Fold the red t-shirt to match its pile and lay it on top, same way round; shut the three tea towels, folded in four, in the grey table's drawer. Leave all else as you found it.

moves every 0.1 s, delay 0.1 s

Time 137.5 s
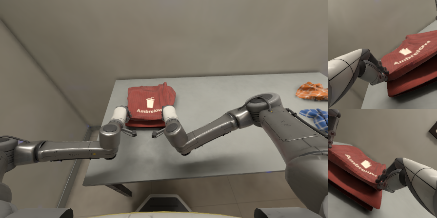C549 R498637360495588548491452587000t517543635i530554636m508556637r489551631e588582323 L445637359497588548505548412000t517460635i528448635m505445637r489448632e364591286 E500549

R501500499t504529487 Lt504470488
Rt504529487 Lt504470488
Rt504529487 Lt504470488
Rt504529487 Lt504470488
Rt504529487 Lt504470488
Rt504529487 Lt504470488
Rt504529487 Lt504470488
Rt504529487 Lt504470488
Rt504529487 Lt504470488
Rt504529487 Lt504470488
R501500498t504529487 L500500499t504470488
R501501496t504529487 L501501497t504470488
R501503495t504529487 L501503495t504470488
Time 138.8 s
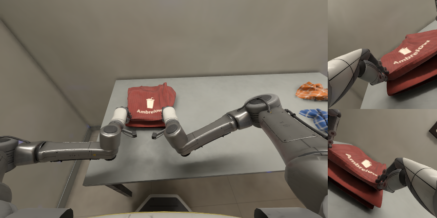C549 R498638359495588548491452587000t517543635i530554636m508556637r489551631e587583322 L445638359497588548505548412000t517460635i528448635m505445637r489448632e364592285 E500549

R501505493t504529487 L502505492t504470488
R502506491t504529487e499503499 L502506491t504470488
R502506490t504529487 L502507490t504470488
R501506491t504529487 L501507491t504470487m501511494
R501506492t504529487 L501506492t504470487
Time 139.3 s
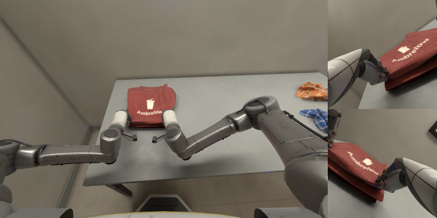C549 R499641355495588548491452587000t517544635i530554636m508556637r489551631e587585321 L445641355497588548505548413000t517460635i528448635m505446637r489448632e364595283 E500549

R502504495t504529487 L501504494t504470487
Rt504529487 Lt504470488
R501500499t504529487 Lt504470487
Rt504529487 Lt504470487
Rt504529487 Lt504470487
Rt504529487 Lt504470487
Rt504529487 L501499499500500500500t504470487
Rt504529487 Lt504470488
Rt504529487 Lt504470488
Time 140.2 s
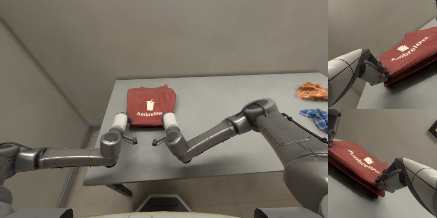C549 R499642354495588548491452587000t517544635i530554636m508556637r489551631e587586321 L445642353497587548505549413000t517461635i528448635m507445637r489448632e364595282 E500549

Rt504529487 Lt504470488
Rt503529487 Lt504470488
Rt502518492i493492496m498496496r500506501 Lt502480492i495506497m500504496r500494500
Rt499498498i496506500m499510499r500512500 Lt500498497i498492500m500489499r500488500
Rt497484499i497518500m499517499r500522500 Lt498512499i499481501m500482499r500479500
Rt497481500i498517499m499516499 Lt498515500i500481500m499484499r500485500
Rt497485500i497516498m499514499r500511500 Lt498513500i498484499m500489499r500489500
Rt499494500m500506500 Lt499505500i498494499m500496500
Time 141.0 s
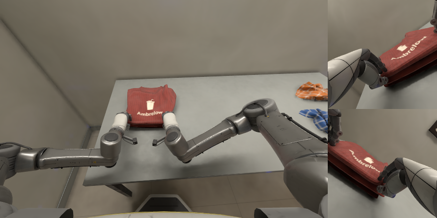C549 R499643354495588548491452587023t515531634i526570636m507571635r489572632e587586321 L445642353497588548505548413023t515469634i527431636m506429635r489429632e364595282 E500549

Rt500499500i499501500m500501500 Lt500501500
Ri501498501
Ri501497501m500498500 Lt500499500
hold
hold
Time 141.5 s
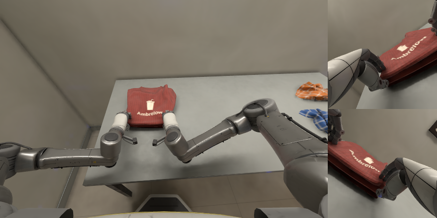C549 R499642354495588548491452587033t515526634i525575635m506575635r489575632e587586321 L445642353497588548505548413032t515474634i525425635m506425635r489425632e364595282 E500549

R501499498
R501498496 L501498496
R501496493499500500500 L501497493499500500500
R501496488498500500500 L501497488498500500500
R500496484497500500500 L501496484497500500500
R500496485497500499500 L500496484497500500500
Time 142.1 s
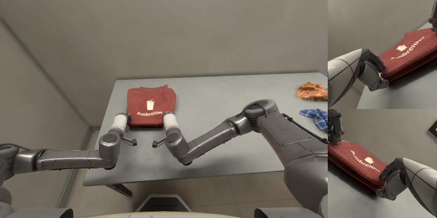C549 R499641349495589546491454588033t515526634i525575635m506575635r489575632e588587320 L445641349498589546505546411032t515473634i525425635m506425635r489425632e364595281 E500549

R501495487497500499500e499498501 L500495487497500500500
R501493490e500495503 L501493491497500500500
R501489493498500500500 L502489493497500500500
R501486495497500500500 L501485495498500500500e498491506
R501483497497500499500 L501483497498500500500
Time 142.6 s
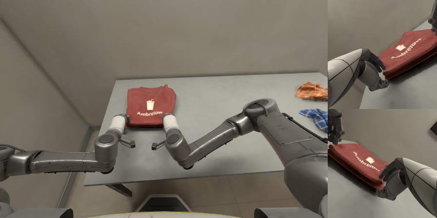C549 R499637345495591541491459591033t515526634i525575635m506575635r489575632e588585321 L445637344498591541505541409032t515473634i525425635m506425635r489425632e362593281 E500549

R501483498497500499500 L501483498497500500500
R501485498 L500484499497500500500
R502486499498501500500 L499486499498500500500
R503486500498501500500e503490503 L499487499498500500500
R505487500498501500500e505489503 L498487499
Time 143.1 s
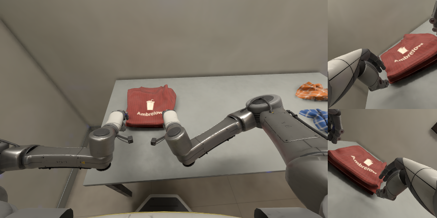C549 R500629344496593537491463592033t515526634i525575635m506575635r489575632e589581322 L445629344498593537505537407032t515473634i525425635m506425635r489425632e361589283 E500549

R507488500e507489502 L497487499498499500500
R510488500498501500500 L496488499498499500500
R511488501 L495488500498500500500
R512489501498500500500 L494488500
R513489501498500500500 L495488500498500500500
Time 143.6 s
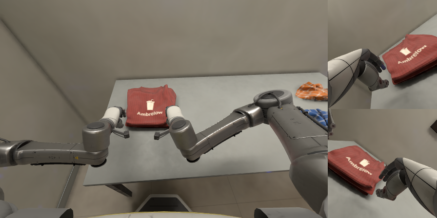C549 R504623345497594534492466594033t515526634i525575635m506575635r489575632e594576322 L442623344498594534505534406032t515473634i525425635m506425635r489425632e358583283 E500549

R515489501498501499500 L498489501e504526484
R516490502498501499500 L493490502498500500500e514563461
R516491502498501500500 L488491501e524573454
R517491502 L486491501499499501500e530563462
R515493502499501500500 L489494501e526543476
